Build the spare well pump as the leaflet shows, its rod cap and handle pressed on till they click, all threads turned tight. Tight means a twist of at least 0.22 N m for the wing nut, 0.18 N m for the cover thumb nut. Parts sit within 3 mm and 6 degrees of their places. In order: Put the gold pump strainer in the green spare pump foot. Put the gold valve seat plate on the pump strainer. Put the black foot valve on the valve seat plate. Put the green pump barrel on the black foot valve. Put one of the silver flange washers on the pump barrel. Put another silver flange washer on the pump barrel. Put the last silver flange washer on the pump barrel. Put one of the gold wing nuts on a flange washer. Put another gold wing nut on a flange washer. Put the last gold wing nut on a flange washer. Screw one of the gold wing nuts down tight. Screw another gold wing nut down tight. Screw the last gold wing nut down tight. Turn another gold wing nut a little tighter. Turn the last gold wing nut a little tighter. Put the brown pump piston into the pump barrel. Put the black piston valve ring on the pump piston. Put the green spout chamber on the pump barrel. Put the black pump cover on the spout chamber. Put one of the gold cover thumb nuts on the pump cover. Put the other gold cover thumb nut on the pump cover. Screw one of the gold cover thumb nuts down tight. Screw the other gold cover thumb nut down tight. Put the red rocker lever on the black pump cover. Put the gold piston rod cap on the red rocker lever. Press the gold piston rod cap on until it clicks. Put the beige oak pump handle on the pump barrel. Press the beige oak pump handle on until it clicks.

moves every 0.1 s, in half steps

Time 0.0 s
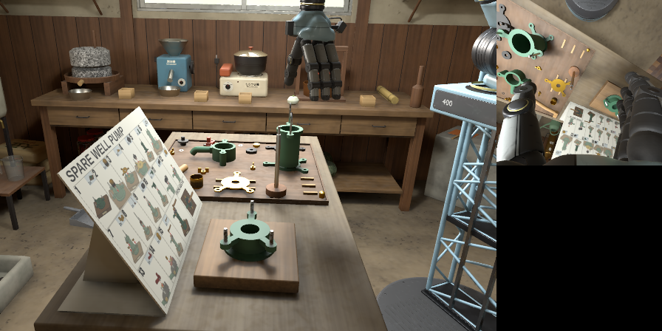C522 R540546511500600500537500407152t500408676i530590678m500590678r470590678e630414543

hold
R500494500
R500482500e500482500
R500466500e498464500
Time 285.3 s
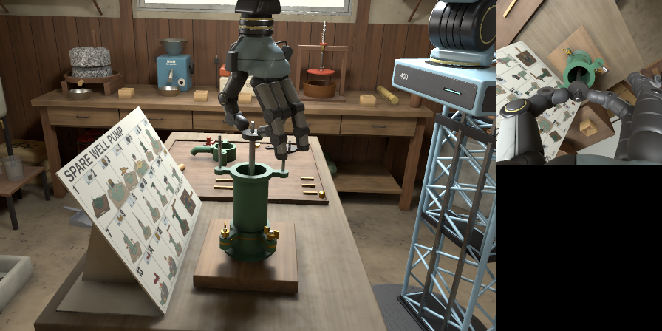C522 R505555436500600502571501429029t500472658i530594676m500524660r470595676e577414488

R500528500
R500540500
R500544500
R502544502e486520484
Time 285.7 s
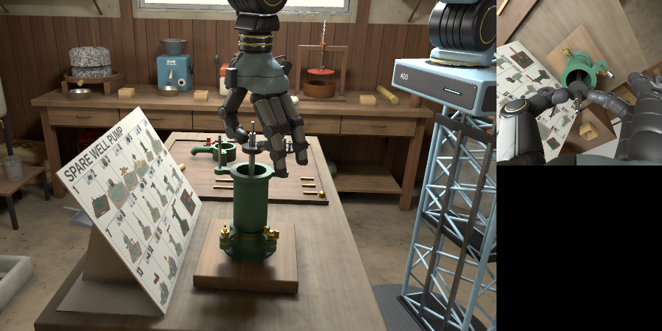C522 R505563436500600502571501429029t500472658i530594676m500524660r470595676e573417486

R500540502e488518484
R500532500e487514488
R500526500e489512493
Re494506497
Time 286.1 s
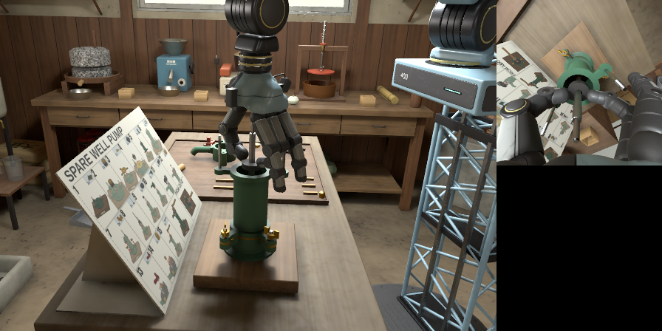C522 R505571436500600502571501429029t500472658i530594676m500524660r470595676e571421483

hold
R500498500
hold
Rt500505498m500491496
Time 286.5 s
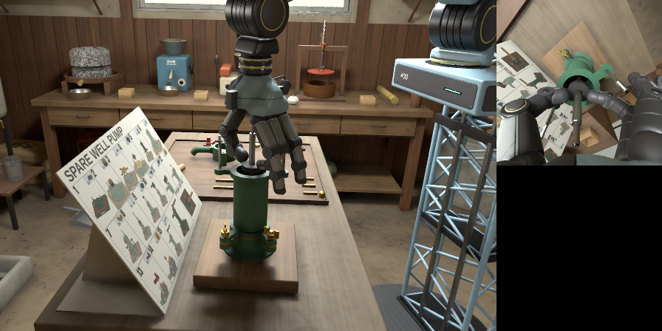C522 R505571436500600502571501429029t500472658i530594676m500524660r470595676e570421483

Rt500502500m500497499
Rt500499500m500501500
hold
Rt500498500m500502500
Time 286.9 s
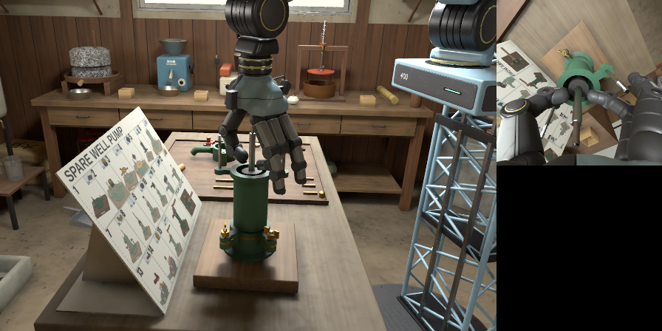C522 R505571436500600502571501429029t500471659i530594676m500524660r470595676e570421483

Rt500496500i500513493m500505500r500513493
Ri500520489m500506500r500517491
Ri500518490r500517490
Ri500514491m500502500r500515489
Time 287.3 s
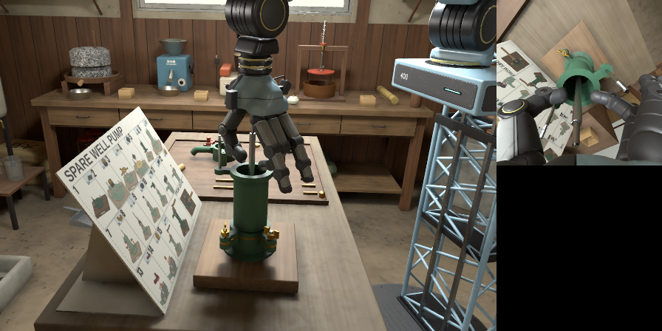C522 R505571436500600502571501429038t500468658i530612667m500530660r470610668e570421483

Ri500511491r500513490
R500498502i500508493
R500488502i500506495r500505496
R500476500
